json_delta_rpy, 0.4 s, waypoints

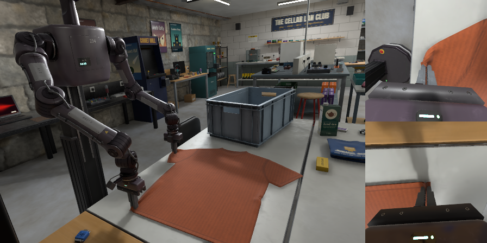R 497 -191 17, 1 0 -100, -100 -3 -1, 4. L 371 302 18, 0 0 -100, 100 2 0, 3. Base. Camera 1090 -703 589, -51 80 -30, 85 52 -8

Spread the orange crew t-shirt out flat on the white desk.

{"right": {"position": {"x": -11.0, "y": -0.9, "z": 7.6}, "rotation": {"roll": 0.0, "pitch": 0.1, "yaw": 0.0}, "grip": 0.02}, "left": {"position": {"x": -9.1, "y": -0.2, "z": 9.4}, "rotation": {"roll": 0.1, "pitch": 0.0, "yaw": 0.0}, "grip": 0.01}, "base": {"forward": -0.1, "left": 0.2, "turn_left": 0.0}}
